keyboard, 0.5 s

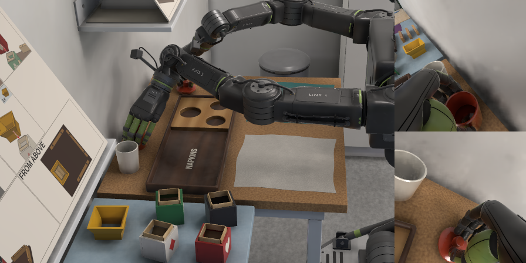R -90 906 1787, 1 100 1, -91 1 42, 19, tips 15 30 125, 21 65 125, 4 63 125, -12 62 122, -27 69 110. L -220 896 1488, -34 94 8, 38 6 92, 52, tips 16 -12 125, 21 -80 126, 4 -80 125, -12 -74 122, -28 -77 109. Base. Camera 937, -3 52 85, 100 6 0

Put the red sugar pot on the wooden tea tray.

R> x19 thumb -1 0 0 index 0 -7 0 middle 0 -2 0 ring 0 -3 0 little 0 -8 0 L> x16 thumb 1 -8 -1 index 1 4 0 middle 0 4 0 ring 0 1 0 little 0 2 0
